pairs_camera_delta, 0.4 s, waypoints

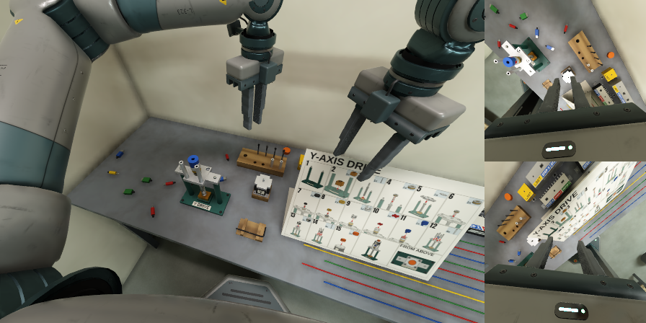R 230 1 377, 0 64 77, 36 72 -60, 61. L 28 -110 492, -1 65 76, 73 -51 45, 27. Base. Head 9 50. Camera 1397, 0 -64 -77

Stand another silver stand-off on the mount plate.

R: position x=+1 y=+0 z=+0 rotation rx=-0.1 ry=+0.0 rz=+0.0 | L: position x=+84 y=-9 z=+77 rotation rx=+0.6 ry=-3.4 rz=-4.9 | base forward=+0 left=+0 turn_left=+0.0 | head pan=+0.0 tilt=-0.1
